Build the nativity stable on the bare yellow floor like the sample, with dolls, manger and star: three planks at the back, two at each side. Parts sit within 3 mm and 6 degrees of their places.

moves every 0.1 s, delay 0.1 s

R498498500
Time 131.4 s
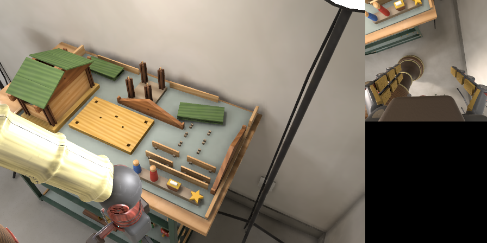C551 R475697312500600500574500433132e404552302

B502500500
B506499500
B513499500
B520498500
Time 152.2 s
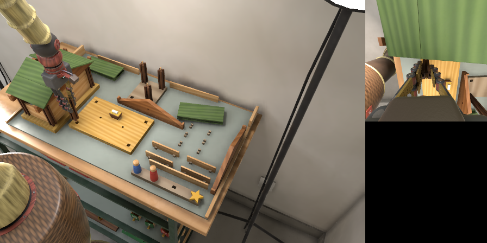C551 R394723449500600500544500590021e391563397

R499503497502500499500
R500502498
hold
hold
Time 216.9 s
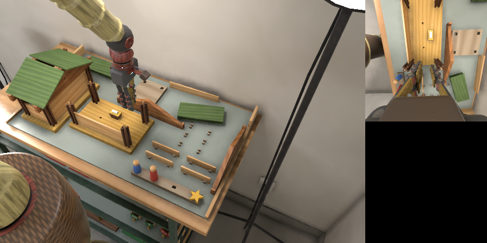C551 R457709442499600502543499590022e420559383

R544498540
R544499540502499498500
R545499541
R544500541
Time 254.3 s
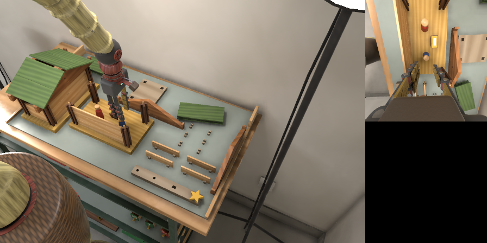C551 R447719439501600503544497590039e419563387

R550503471499500501500
R551514470
R548527472
R543536474499500499500
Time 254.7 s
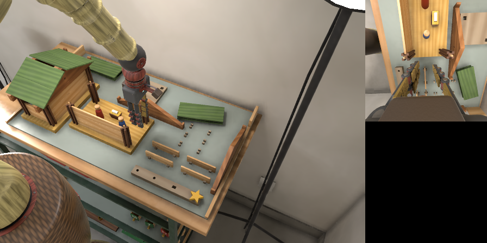C551 R464718430499600502544498590039e430564381

R534539478
R527535482
R519525488
R512516491
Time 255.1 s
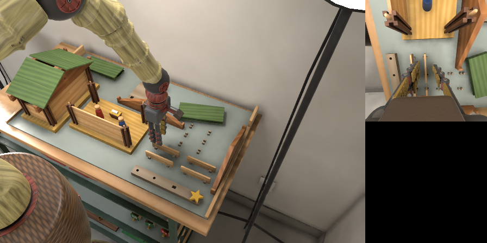C551 R483734420499600501544499590039e444575382

R505508495
hold
hold
hold
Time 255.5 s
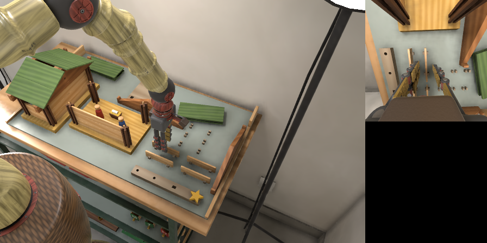C551 R486739418500600501544499590039e447579382

hold
R500499500
R500499500
hold
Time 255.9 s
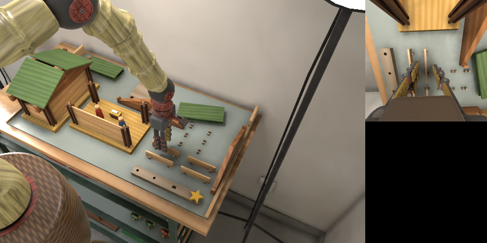C551 R486739418500600501544499590039e447579382

hold
R499507499499500500484
R500516499
R500520499
R501516500
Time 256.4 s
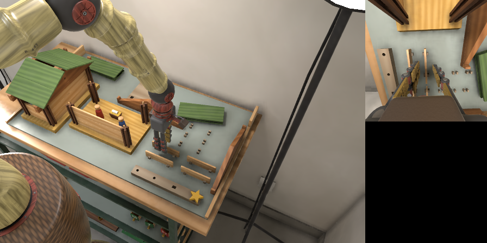C551 R486743418500600500544500590039e449582384

R499508499
hold
R499498499
hold
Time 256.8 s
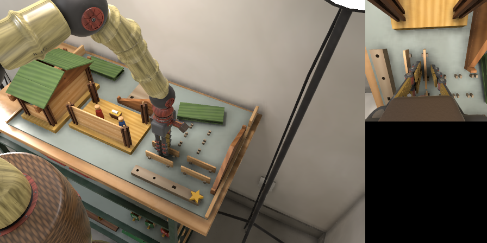C551 R486747418500600500544500590024e450585385

hold
hold
R500498499500501500477
hold
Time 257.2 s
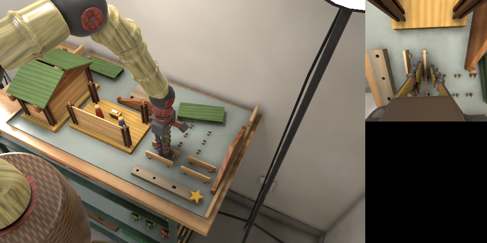C551 R486747418500600500544500590023e450585385

hold
hold
hold
hold
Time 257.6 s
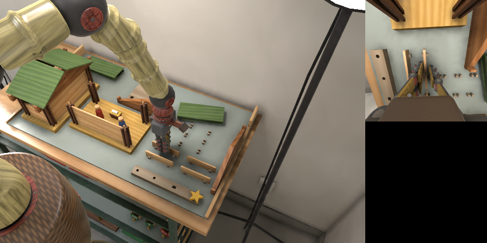C551 R486747418500600500545500590012e450585385

hold
hold
R500494500
R500487500
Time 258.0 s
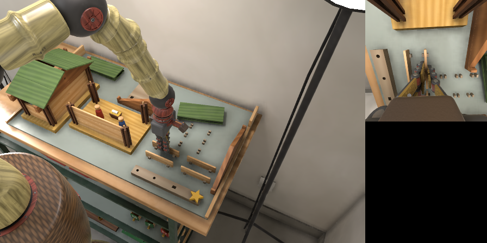C551 R486747418500600500544500590005e450585385

R498473501
R495457502501503499500
R487445506500507500500
R475441511500513500500
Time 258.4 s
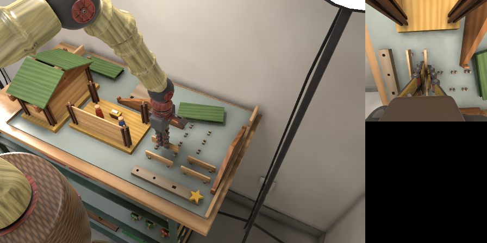C551 R485738419501600501546499589005e446578383

R463446519500519501500
R452456525500525501500
R445470529499529501500
R442481530499530501500
